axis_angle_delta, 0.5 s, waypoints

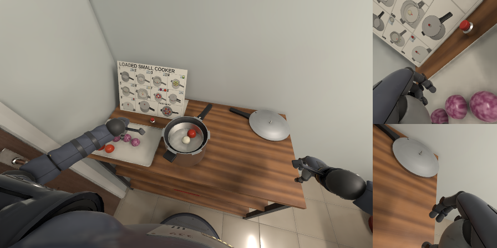R 437 -361 132, -1 0 -100, 96 -27 -1, 42, tips 14 18 124, 24 75 126, 7 76 125, -10 40 66, -21 39 59. L 465 463 63, -10 33 -94, -96 -29 0, 38, tips 15 -10 124, 15 -83 126, 7 -43 74, -10 -40 66, -21 -40 59. Base. Camera 122 20 727, 58 16 -80, 26 -96 0

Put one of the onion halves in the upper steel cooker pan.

right position: 0.0 0.0 0.0; gripper: 4.2; thumb: 0.0 0.0 0.0; index: 0.0 0.0 0.0; middle: 0.0 -0.1 0.0; ring: 0.0 0.0 0.0; little: 0.0 0.0 0.0
left position: -0.1 -0.1 -4.3; gripper: 3.8; index: 0.0 0.0 0.0; middle: 0.0 0.0 0.0; ring: 0.0 0.0 0.0; little: 0.0 0.0 0.0
base: 0.0 0.0 0.0
